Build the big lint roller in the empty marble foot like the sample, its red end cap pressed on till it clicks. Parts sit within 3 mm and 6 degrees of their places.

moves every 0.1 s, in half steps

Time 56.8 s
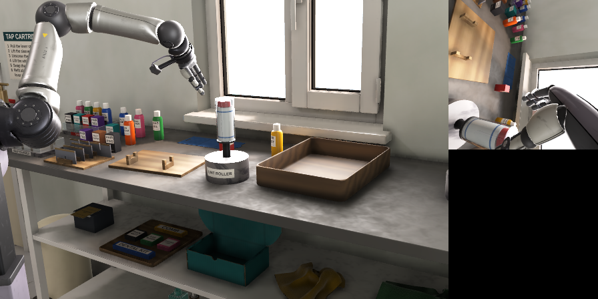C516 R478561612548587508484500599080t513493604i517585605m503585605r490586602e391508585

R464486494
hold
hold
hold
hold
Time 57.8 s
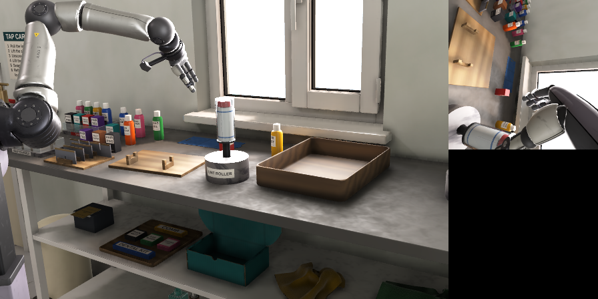C516 R474559611548588507484500599080t513493604i517585605m503585605r490586602e386508584

hold
hold
hold
hold
hold
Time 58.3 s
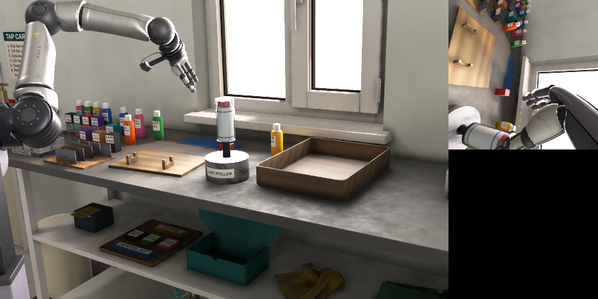C516 R474559611548588507484500599080t513493604i517585605m503585605r490586602e386508584

done
